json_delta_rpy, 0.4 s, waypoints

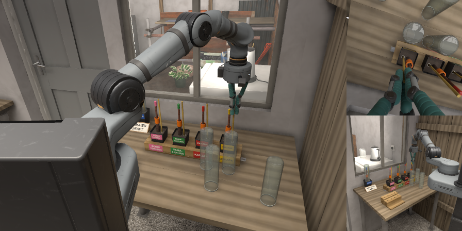R 557 -401 241, 0 0 -100, -70 71 0, 6. Base. Camera -339 -234 723, 87 8 -48, 6 -100 -5

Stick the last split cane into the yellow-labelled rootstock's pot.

{"arm": {"position": {"x": -0.9, "y": 0.4, "z": -1.0}, "rotation": {"roll": -0.1, "pitch": 0.7, "yaw": 0.0}, "grip": 0.19}, "base": {"forward": 0.0, "left": 0.2, "turn_left": 0.0}}
